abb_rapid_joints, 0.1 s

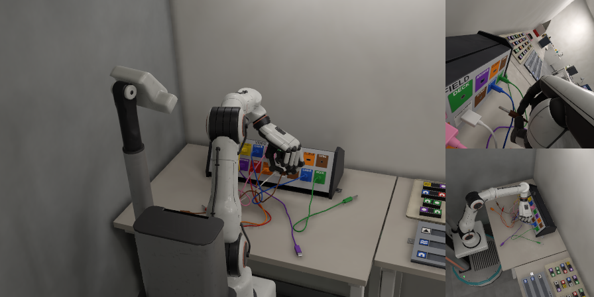R joints -12 20 91 -71 111 67, 562 -23 120, -26 -4 -97, 2 -100 3, 0, tips 25 52 155, 27 79 157, 9 63 91, -14 60 82, -31 59 74. Torso joints 363. Base. Camera -1006 -510 1178, 79 36 -50, 38 -92 -7
MoveAbsJ [-12.3,20.5,91.3,-71.1,111.1,66.7], vmax, fine, tool0;
g_MoveTo 0.0;
Set_thumb [24.6,52.4,155.1];
Set_index [27.1,78.9,157.0];
Set_middle [9.3,63.3,91.5];
Set_ring [-14.0,60.4,81.9];
Set_little [-30.7,58.6,74.2];
Set_torso [362.8];
Set_base [0.0,0.0,0.0];

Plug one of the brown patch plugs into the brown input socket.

MoveAbsJ [-12.0,22.7,89.4,-71.5,112.1,67.1], vmax, fine, tool0;
Set_thumb [28.6,76.4,141.1];
Set_index [30.7,56.3,141.5];
Set_middle [9.3,63.4,90.9];
Set_ring [-14.0,60.4,81.0];
Set_little [-30.1,58.4,74.2];
Set_base [0.1,0.1,0.0];
